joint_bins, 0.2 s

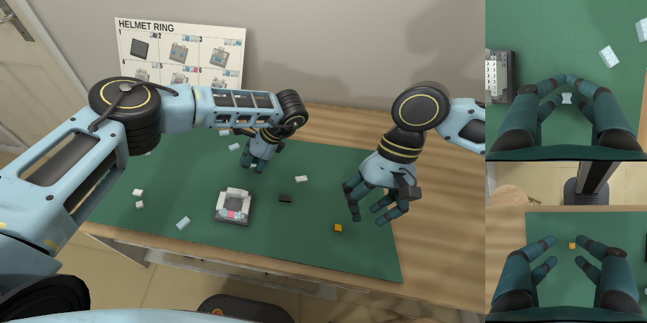R joints 90 56 -92 114 108 -99 -30, 354 -204 930, -37 1 -93, 1 100 1, 27, tips 19 -22 131, 19 21 131, -19 22 131, -19 -22 131. L joints 86 4 -106 67 -97 94 66, 503 61 835, -1 37 -93, 100 3 0, 0, tips 19 6 130, 19 -7 130, -19 -13 131, -19 15 131. Torso joints 663. Base. Head 10 53. Camera 127 11 1354, 58 10 -80, 17 -98 0

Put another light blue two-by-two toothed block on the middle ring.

128 128 128 128 128 128 128 61 128 128 128 128 128 128 128 128 128 128 128 128 133 133 131 141 131 133 134 0 128 128 128 128 128 128 128 128 128 128 128 128 128 128 128 128 128 128
